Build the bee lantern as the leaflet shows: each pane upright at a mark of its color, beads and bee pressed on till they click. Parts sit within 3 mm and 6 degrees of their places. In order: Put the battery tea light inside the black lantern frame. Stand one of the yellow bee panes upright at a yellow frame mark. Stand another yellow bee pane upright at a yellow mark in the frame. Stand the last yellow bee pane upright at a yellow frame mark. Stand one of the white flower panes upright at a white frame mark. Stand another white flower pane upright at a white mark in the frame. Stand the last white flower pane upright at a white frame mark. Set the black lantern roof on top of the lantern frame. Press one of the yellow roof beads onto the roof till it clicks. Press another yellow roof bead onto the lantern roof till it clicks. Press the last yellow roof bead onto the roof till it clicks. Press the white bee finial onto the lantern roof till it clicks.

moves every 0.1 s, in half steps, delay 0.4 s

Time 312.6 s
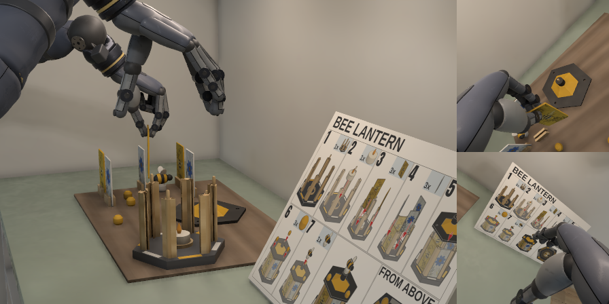C513 R481540490500600500597500526096t515488623i521606624m504606625r487607622l472604602e428539425 L459573620502600504401503484000t515459624i524447626m506445625r490460559l479460553e367540654

L506460397503518499500e560476457
L508462398504518500500r500499499l500499499e559474452
L509462400505518498500e560472446
L507468404503516497500
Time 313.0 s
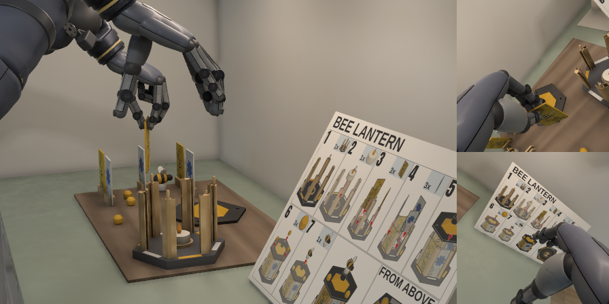C513 R481540490500600500597500526096t515488623i521606624m504606625r487607622l472604602e428539426 L461564598504600507400504498000t515459624i524447626m506445625r490459557l479459552e380537647

L505488422503514499500
L504508446501512498500
L502522473501508498500
L499526491500504500500
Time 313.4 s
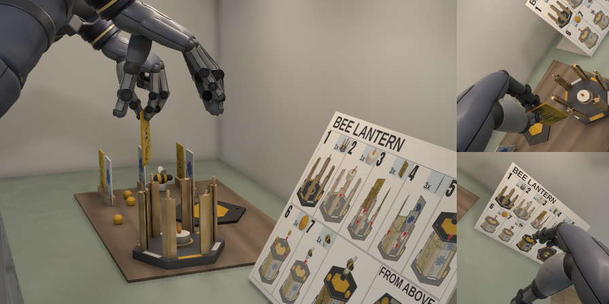C513 R481541490500600500597500526096t515488623i521606624m504606625r487607622l472604602e428540426 L463556576506599509401505511000t515459624i524447626m506445625r490458556l478458551e392532636

L499518497
L500508500
hold
hold
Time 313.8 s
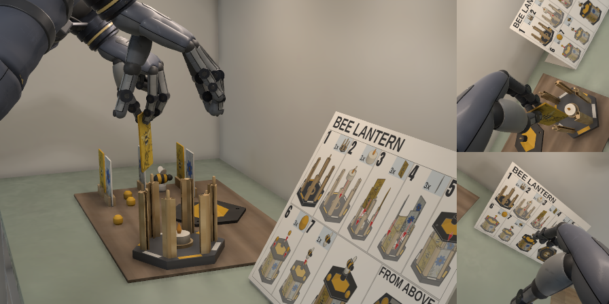C513 R481540490500600500597500526096t515488623i521606624m504606625r487607622l472604602e428540426 L464558566507599510402505519000t515459624i524447626m506445625r490458556l478458551e395534632

L499506502501498498500
L497512501503494499500
L496516499503492499500
L499516497503492499500
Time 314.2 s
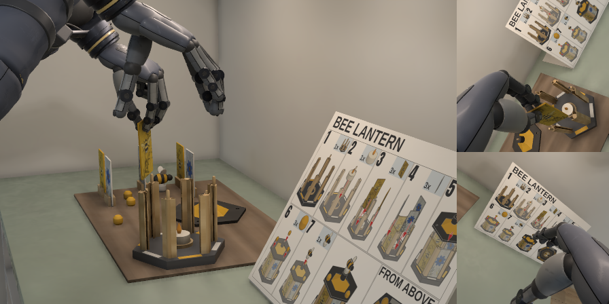C513 R481540490500600500597500526096t515488623i521606624m504606625r487607622l472604602e428540426 L464560566507599510402505519000t515459624i524447626m506445625r490458556l478458551e395534632

L498516499
L498516499500498500500
L498512499
L500506500497500501500
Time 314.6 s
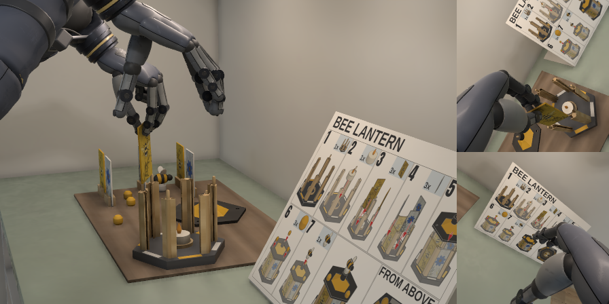C513 R481540490500600500597500526096t515488623i521606624m504606625r487607622l472604602e428540426 L464562566508599512401506515000t515459624i524447626m506445625r490458556l478458551e396535632

L501504503493500502500
L503506510489500502500
L502510516486500503500
L502512516486500503500
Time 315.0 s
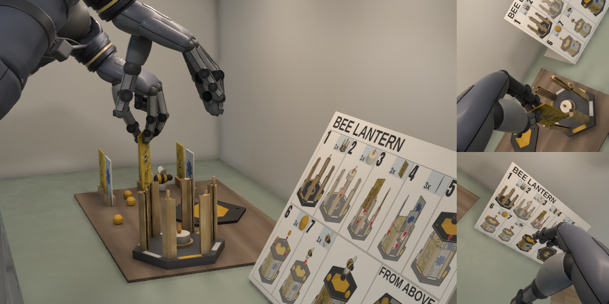C513 R481540490500600500597500526096t515488623i521606624m504606625r487607622l472604602e428540426 L463565565507599512401506513000t515459624i524447626m506445625r490458556l478458551e396537632

L500508511
hold
hold
hold
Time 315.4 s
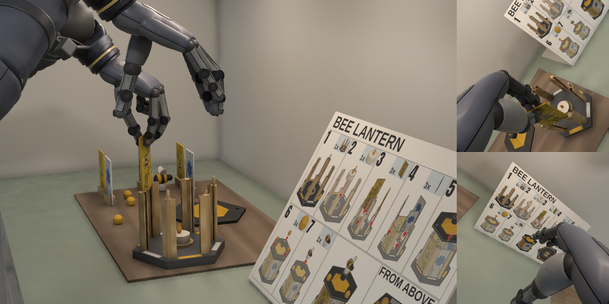C513 R481540490500600500597500526096t515488623i521606624m504606625r487607622l472604602e428540426 L464567567505600503401505513000t515459624i524447626m506445625r490458556l478458551e393540635

hold
L500508500
L500520500
L500540500t503488496i498508497r500499500e495514502
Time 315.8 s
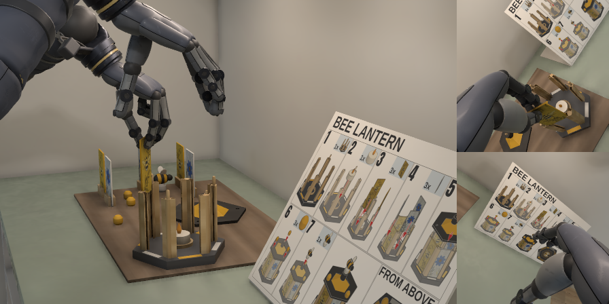C513 R481540490500600500597500526096t515488623i521606624m504606625r487607622l472604602e428540426 L464568568505600501401505513000t515459624i524447626m506445625r490458556l478458551e392540635

L500556500
L500566500
L500566500
L500552500
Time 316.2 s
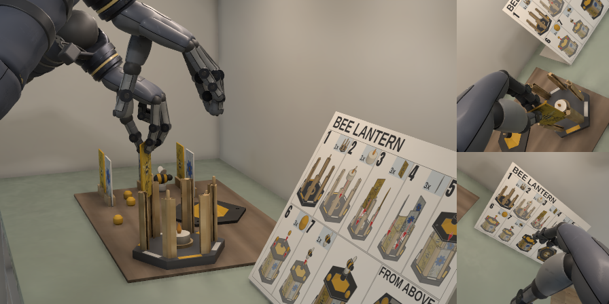C513 R481540490500600500597500526096t515488623i521606624m504606625r487607622l472604602e428539426 L464572568505600502401505513000t515459624i524447625m506445625r490457556l478458551e392542636

L498538499
L498526499
L500518500t502491497i498505498m500504498
L502510501t501497499i499502499m500501499
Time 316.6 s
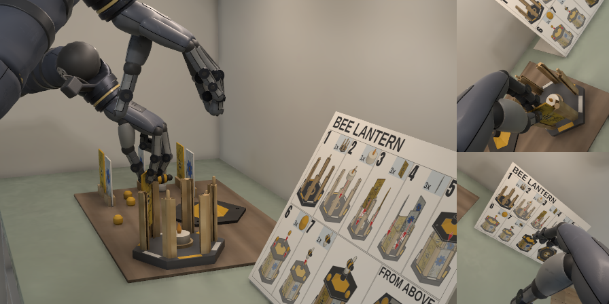C513 R481540490500600500597500526096t515488623i521606624m504606625r487607622l472604602e428539426 L464586568505600501401505513000t515460624i524447625m506445625r490457556l478458551e390549636

L500504500t500501500i500499500m500499500
Lt500502500i500498500m500498500
Lt500503500i500497500m500497500
Lt500504500i500496500m500496500
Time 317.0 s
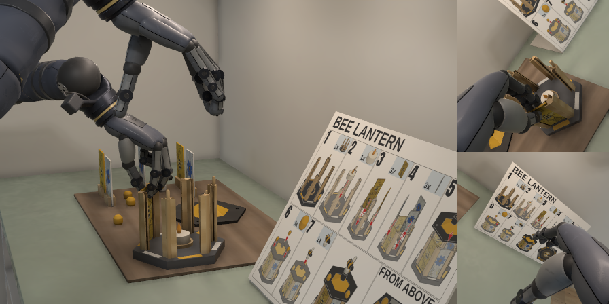C513 R481540490500600500597500526096t515488623i521606624m504606625r487607622l472604602e428539426 L464590568505600502401505513000t515460624i524446626m506445625r490457556l478458551e389551635

Lt500508500i500492500m500493500r500502503l500502504
Lm500495500r500503504l500501503
Lr500502506l501502506
Ll501500503
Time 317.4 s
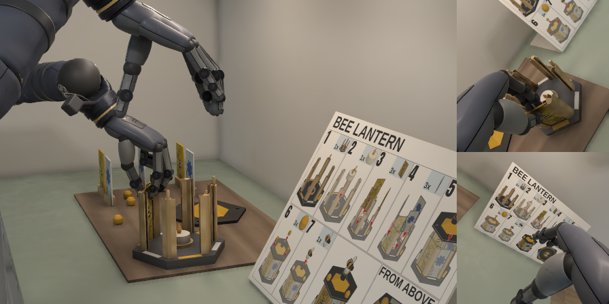C513 R481540490500600500597500526096t515488623i521606624m504606625r487607622l472604602e428539426 L464590568505600502401505513006t515463625i524443625m506442625r490457556l478458551e389551635

Lr500500502l500500503
L500494500r500500502l500500502
L500482500m500499500r500500502
L497458503500498500500t500501500i500499500r500500502
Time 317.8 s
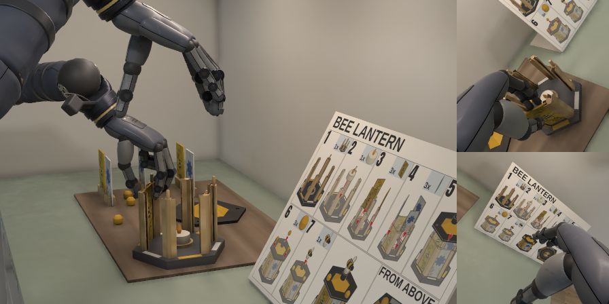C513 R481540490500600500597500526096t515488623i521606624m504606625r487607622l472604602e428539426 L464590568505600501401505513018t515470625i524437626m506437625r490459562l479460556e389551635

L495434507500494500500r500500502l500500501e506460507
L489436528499492502500r500500502
L479454558499490502500
L470476583499488502500l501501501
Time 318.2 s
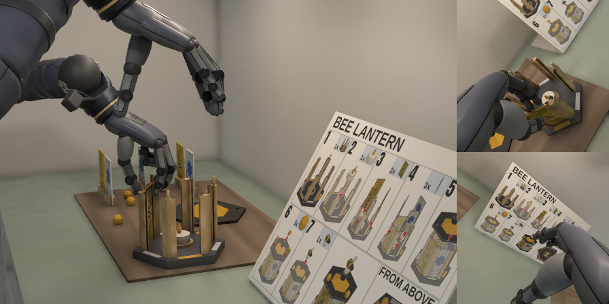C513 R481540490500600500597500526096t515488623i521606624m504606625r487607622l472604602e428539426 L464586568505600501401505512019t515470625i524436626m506436625r490459564l478460558e390550636

L463494595499486502500
L461504599499486502500
L461506599499486502500
L461506599499486502500e419490548
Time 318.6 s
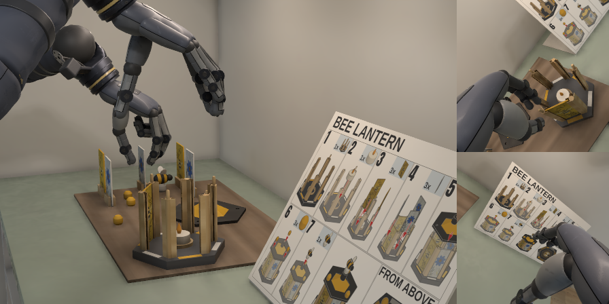C513 R481540490500600500597500526096t515488623i521606624m504606625r487607622l472604602e428539425 L460575579504600501400504505020t515471625i524436626m506436625r490460566l478460559e384544643

L461506599499486502500e419488541
L463506601499486502500e420488535
L463506601499486502500e417488532
L461504599500486500500e422488523
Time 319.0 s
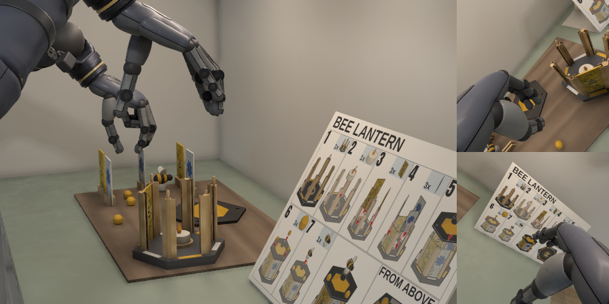C513 R481540490500600500597500526096t515488623i521606624m504606625r487607622l472604602e428539425 L451577601503600501400503494020t515471624i524436626m506436625r490460566l479461560e367543654

L462504597499486502500e424484520
L461506599499486502500
L463506601499486502500
L463506599501486503500
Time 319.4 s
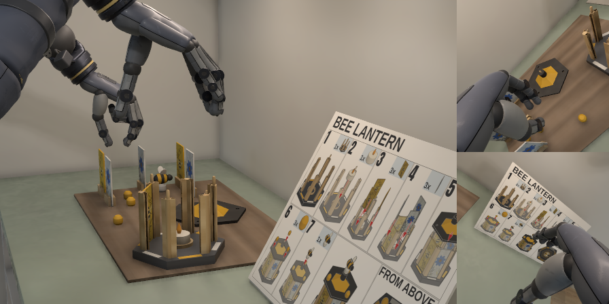C513 R481540490500600500597500526096t515488623i521606624m504606625r487607622l472604602e428539425 L443578622502600500401502483020t515471624i524436626m506436625r490460566l479461560e349540661

L462504597502486501500
L467510584500486500500
L475518565499490502500
L485524539499494502500
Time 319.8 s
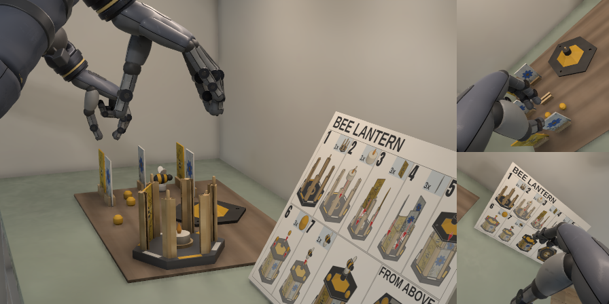C513 R481540490500600500597500526096t515488623i521606624m504606625r487607622l472604602e428539425 L435579644501600500404501473020t515471624i524436626m506436625r490460566l479461560e334537663

L495528517500496500500
L499522502
hold
hold
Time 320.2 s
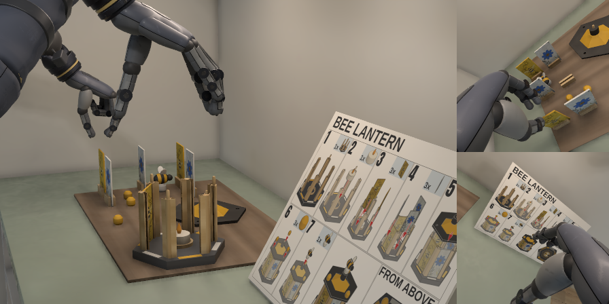C513 R481540490500600500597500526096t515488623i521606624m504606625r487607622l472604602e428539425 L429582658500600500406500466020t515471624i524436626m506436625r490460566l479461560e326535663

hold
hold
L502506501
L504516501
L504530501
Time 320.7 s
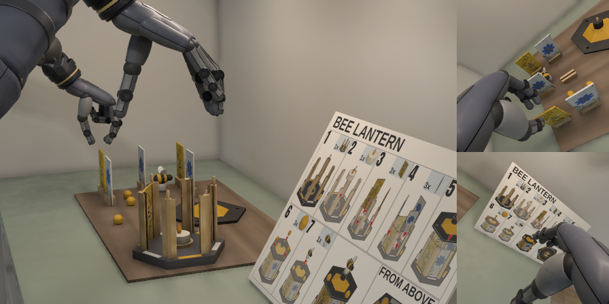C513 R481540490500600500597500526096t515488623i521606624m504606625r487607622l472604602e428539425 L429585658500600500406500465020t515471624i524436626m506436625r490460566l479461560e326535663

L502538501t500495500i500505500m500504500
L500534500i500506500
L500522500t500495500i500506500m500504500
Lt500495500i500506500m500505500
L500502500t500495500i500506500
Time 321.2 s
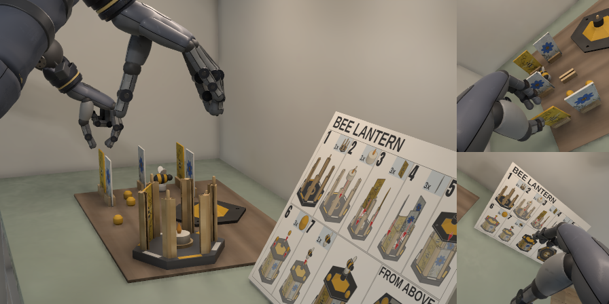C513 R481540490500600500597500526096t515488623i521606624m504606625r487607622l472604602e428539425 L429590659500600500406500465020t515471624i524436626m506436625r490460566l479461560e327537663

Lt500495500i500506500m500505500
Lt500495500i499505500m500505500
L500498500t500498500i499502499m500505500
L500486500t500497499i499504499m500500499
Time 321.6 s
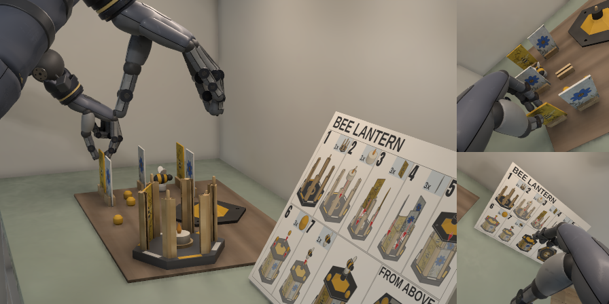C513 R481540490500600500597500526096t515488623i521606624m504606625r487607622l472604602e428539425 L429594659500600500406500465007t515464625i524443626m506442625r490460566l479461560e327537663

L500472500t501492498i499505498m500501499r500500499l500500499
L500444500500498500500t501486495i499504498m500503498r500500497l500500497
L499420497500494500500t502484494i499505498m500504498l501500497
L502402494499490497500i499504498r500500497
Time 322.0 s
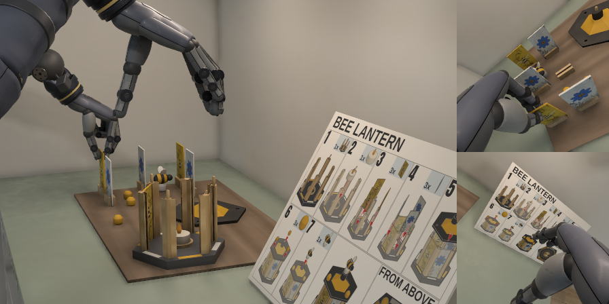C513 R481540490500600500597500526096t515488623i521606624m504606625r487607622l472604602e428539425 L429594659500600500406500465000t515462625i524448626m506447626r490460566l479461560e327537663

L508398486499488497500t502486495r500500497l501499497
L521406468499488497500i499503499m499505498e542490502
L536420447498488499500r500500497e565492499
L549444429498488499500t503486496r500500497l500500498
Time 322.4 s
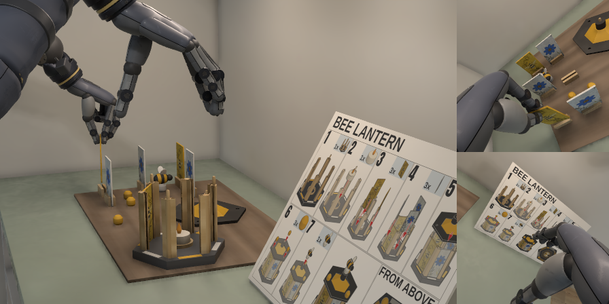C513 R481540490500600500597500526096t515488623i521606624m504606625r487607622l472604602e428539425 L429580659501600500407501462000t514461625i523450625m507446625r490460563l479461557e327535663

L558468417499486497500
L562486413499486497500r500499497l500500498
L562494413499488497500
L560496412497488497500
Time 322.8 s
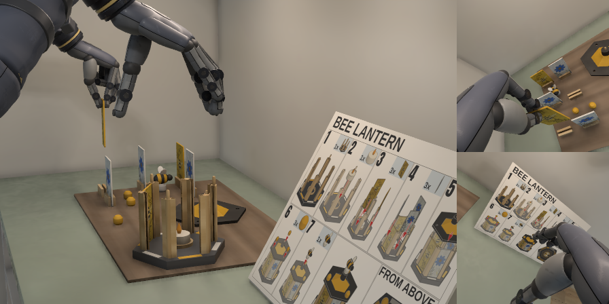C513 R481540490500600500597500526096t515488623i521606624m504606625r487607622l472604602e428539425 L435561650503600499411502454000t514461625i523450626m506446625r490460560l479460554e340534663

L561494410497486497500m499505497r499499499l500499499e594496462
L561494410499486497500
L561494410500488496500
L561496410500488496500r500498499l500499499
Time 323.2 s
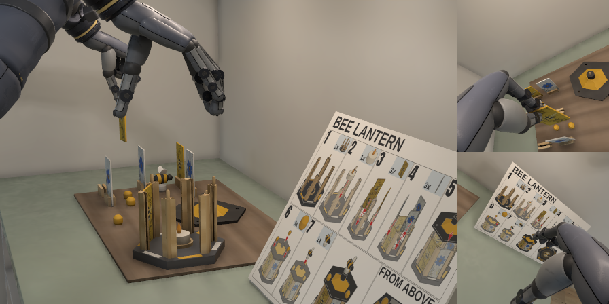C513 R481540490500600500597500526096t515488623i521606624m504606625r487607622l472604602e428539425 L449558632505600498416503445000t514461625i524450626m506446625r491459557l479460552e361535657

L561496410499486497500
L561496410499488497500e581488424
L561496410499488497500e574486420
L560494412498486495500e567484417
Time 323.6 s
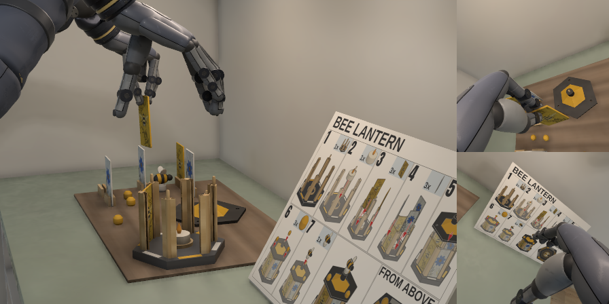C513 R481540490500600500597500526096t515488623i521606624m504606625r487607622l472604602e428539425 L462557612508600497422504437000t514461625i524449626m506446625r490458556l479459551e382534646

L558496413498488495500
L550500427499490497500
L536510445499492497500
L520518471499494497500
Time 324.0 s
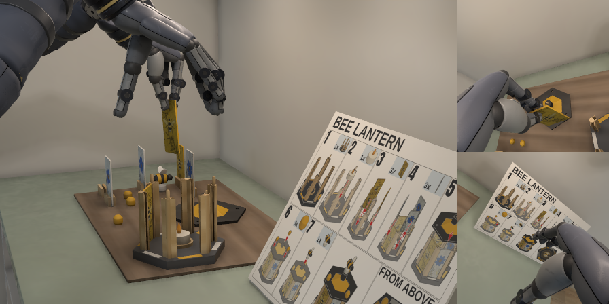C513 R481541490500600500597500526096t515488623i521606624m504606625r487607622l472604602e428539425 L476556593509600497429505430000t514461625i524449626m506446625r490457556l478458551e399532628

L506524490
L500516500
hold
L500500500
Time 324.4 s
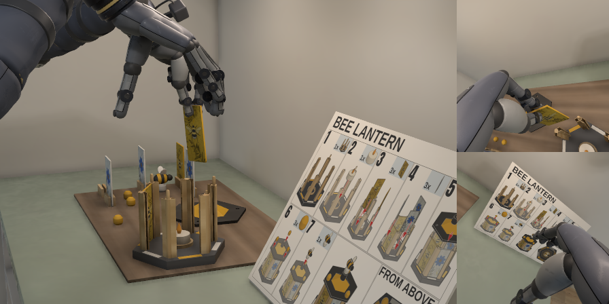C513 R481540490500600500597500526096t515488623i521606624m504606625r487607622l472604602e428539425 L485557578512599497434505425000t514461625i524449626m506446625r490457556l478458551e406531615

hold
L500500500500498500500
L499502502500494500500
L497506501499490502500
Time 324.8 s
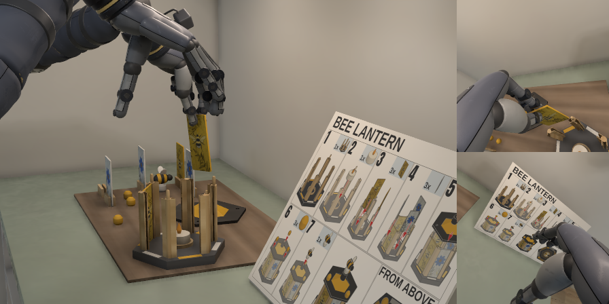C513 R481540490500600500597500526096t515488623i521606624m504606625r487607622l472604602e428539425 L486560578512599497435505424000t514461625i524449626m506446625r490457556l478458551e406533615

L498512499497486503500
L498514499497480503500
L498514499499482502500
L498510499499488502500
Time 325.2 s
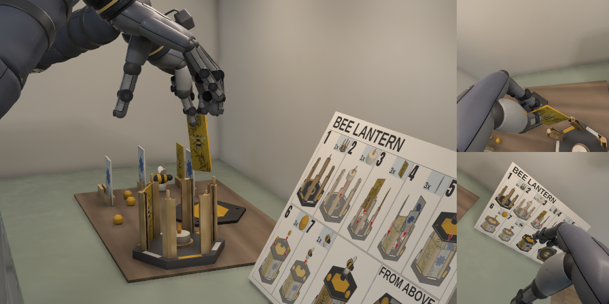C513 R481540490500600500597500526096t515488623i521606624m504606625r487607622l472604602e428539425 L486560578512599497437505422000t514461625i524449626m506446625r490457556l478458551e407533614

L500510500
L500512500
L499510502
L497504503502500501500
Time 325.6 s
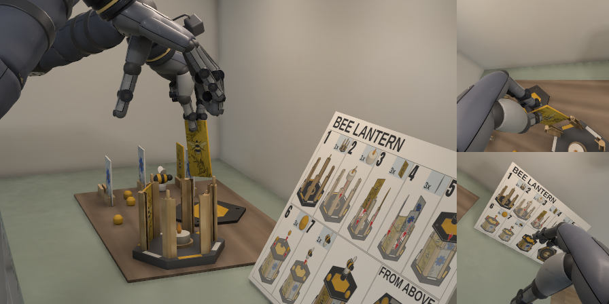C513 R481540490500600500597500526096t515488623i521606624m504606625r487607622l472604602e428539425 L485563578511599497447503415000t514461625i524449626m506446625r490457556l478458551e408534610

hold
hold
hold
hold
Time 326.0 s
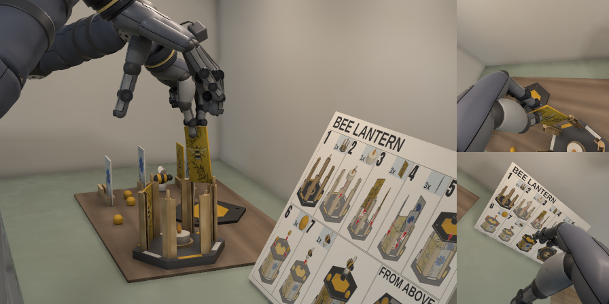C513 R481540490500600500597500526096t515488623i521606624m504606625r487607622l472604602e428539425 L485565578510599497448502414000t514461625i524449626m506446625r490457556l478458551e408535610

L500500500
L503504497504500506500
L509508493507500509500
L511510489509500510500
L511512489509500510500t503486495i499503499
L507508494
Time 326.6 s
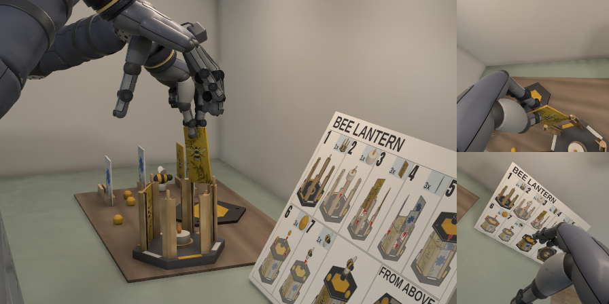C513 R481540490500600500597500526096t515488623i521606624m504606625r487607622l472604602e428539425 L485565578509600498448503414000t514461625i524449626m506446625r490457556l478458551e408535609

hold
hold
L499508502
L500520500
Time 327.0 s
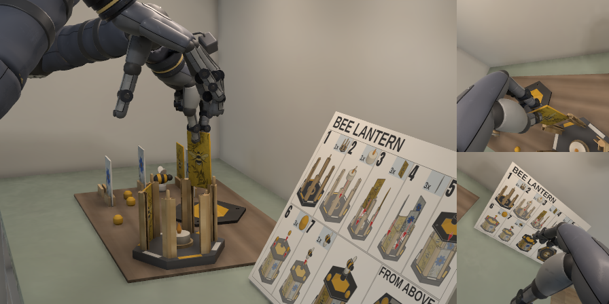C513 R481540490500600500597500526096t515488623i521606624m504606625r487607622l472604602e428539425 L487568576501600504448504415000t514461625i524449626m506446625r490457556l478458551e411534603

L500540500e499514504
L500556500
L499566502
L497566501
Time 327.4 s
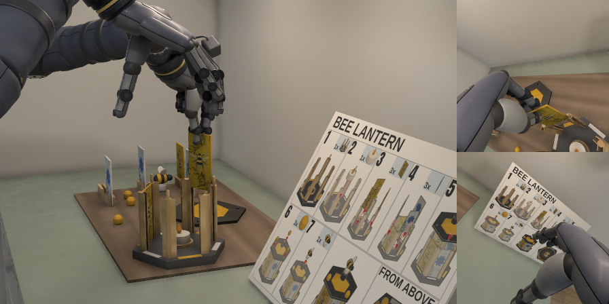C513 R481540490500600500597500526096t515488623i521606624m504606625r487607622l472604602e428539425 L487569576502600504448504415000t514461625i523449626m506446625r490457556l478458551e410535603

L500552500
L500536500
L500524500
L500520500t502490497i500502499m500505498
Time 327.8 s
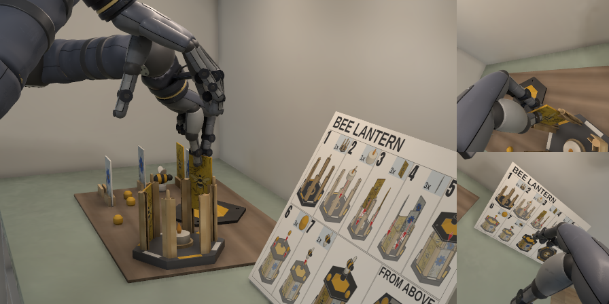C513 R481540490500600500597500526096t515488623i521606624m504606625r487607622l472604602e428539425 L487581576502600504448504415000t514461625i523449626m506446625r490457556l478458551e410541603

L500512500t501497499i500501500m500502499
L500506500t500501500i500499500m500499500
Lt500502500i500497501m500497500
Lt500503499i500496500m500496500
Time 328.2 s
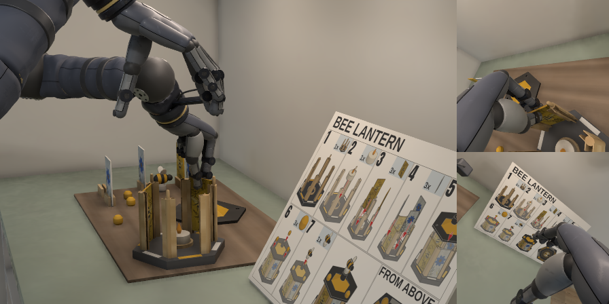C513 R481540490500600500597500526096t515488623i521606624m504606625r487607622l472604602e428539425 L487589576502600504448504415000t514461625i523449626m506446625r490457556l478458551e409545603

Lt500503499i500491501m500495500
Lt501508500i499487500m500492501r500502504l500501503
Lt501506500i500492499m500495501r500501503
Lt501503500i501492498r500502507l501502506
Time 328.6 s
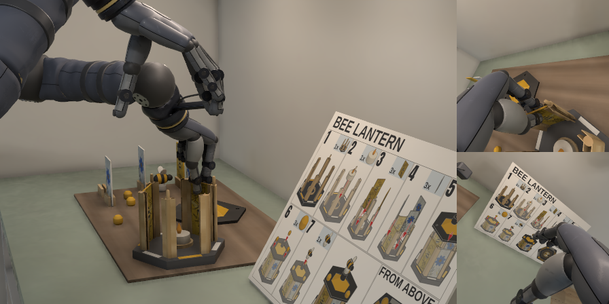C513 R481540490500600500597500526096t515488623i521606624m504606625r487607622l472604602e428539425 L487590576502600504448504415003t514464625i523448626m506444625r490457556l478458551e409545603

Li501497499r500501504l500501503
hold
L499494502m501500500r500500502l500500502
L499482502
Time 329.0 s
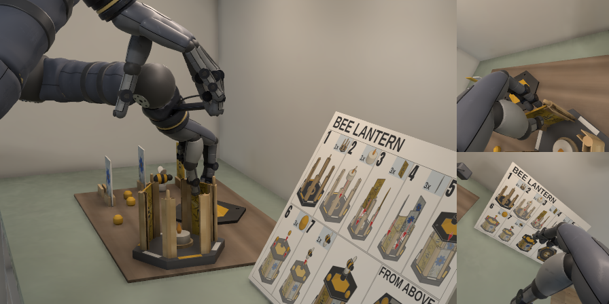C513 R481540490500600500597500526096t515488623i521606624m504606625r487607622l472604602e428539425 L487590576502600504448504415017t515470624i523440626m506437625r490458559l478459553e409545603

L499470504500502500500t500501500i500499500m500499500r500500502
L498458510500504500500m500499500r500500502l500500502
L495458528500508500500
L490474558499512502500r500501501l501500501e480482561
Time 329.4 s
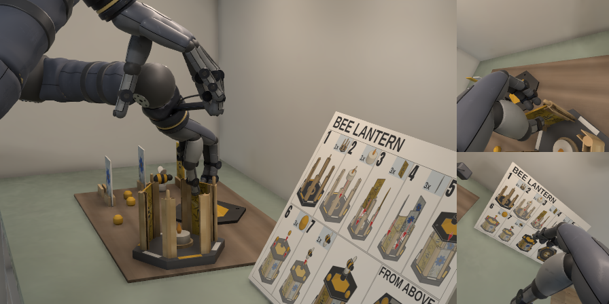C513 R481540490500600500597500526096t515488623i521606624m504606625r487607622l472604602e428539425 L487589576502600504448504415018t515470624i524437626m506437625r490459563l478460557e409544603

L484492584499516502500r500501501
L482498600499518502500
L483500605497520501500
L484498607498520499500l500501501
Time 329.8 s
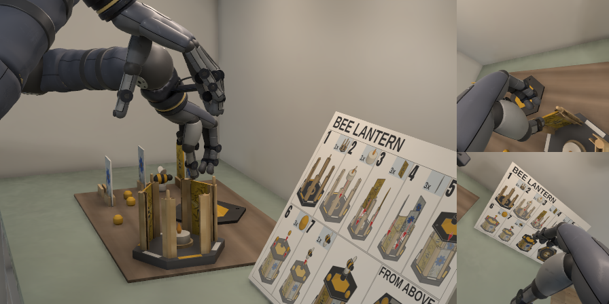C513 R481540490500600500597500526096t515488623i521606624m504606625r487607622l472604602e428539425 L487581580502600504444504417020t515471624i524436626m506436625r490459565l478460559e407541611

L482498607500520500500e443492579
L482498607499520502500
L482498607499520502500
L482500607498518499500
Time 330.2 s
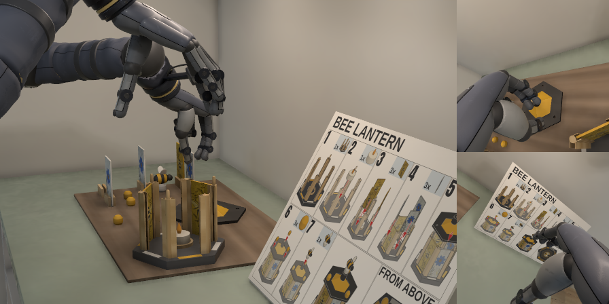C513 R481540490500600500597500526096t515488623i521606624m504606625r487607622l472604602e428539425 L483581602501600502433503426020t515471624i524436626m506436625r490460566l479460559e397542630

L482498607498518499500
L482496607500520500500
L483498605499520502500e455492534
L484500607499520502500e457492528
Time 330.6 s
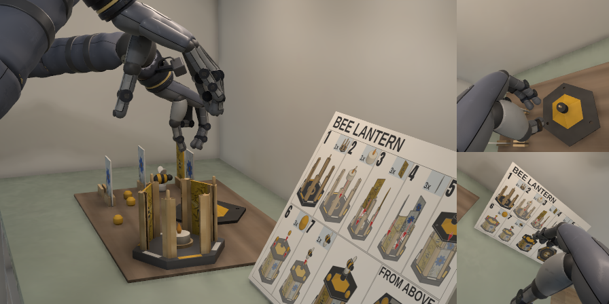C513 R481540490500600500597500526096t515488623i521606624m504606625r487607622l472604602e428539425 L479581625501600502423502437020t515471624i524436626m506436625r490460566l479461560e384541643

L484498607500520500500e465492523
L483498605500518500500
L484500595498518499500
L486510574500516500500
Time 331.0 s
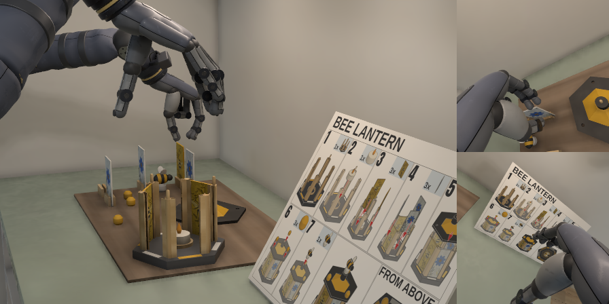C513 R481540490500600500597500526096t515488623i521606624m504606625r487607622l472604602e428539425 L475580648500600501414501448020t515471624i524436626m506436625r490460566l479461560e373540651

L490520552500512500500
L497526525500506500500
L500524506
hold
